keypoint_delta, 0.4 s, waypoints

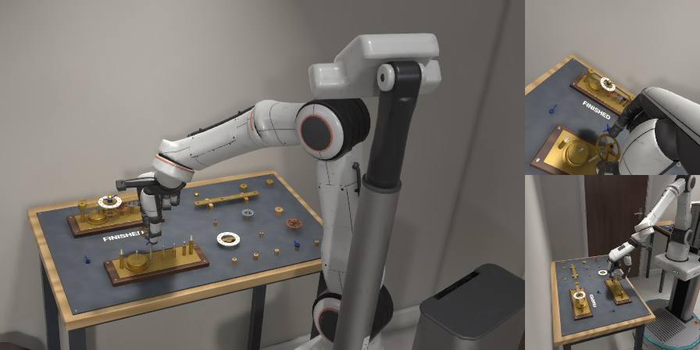R -190 952 1399, -1 100 1, -35 -2 94, 27, tips 22 34 176, 22 100 178, 9 64 89, -14 61 80, -31 59 72. Base. Camera 1067, 4 49 87, 100 -8 0

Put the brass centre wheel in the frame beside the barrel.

R501504498494500517505500488t500507499i500493499m500500500r500500500l501500500 B500500500
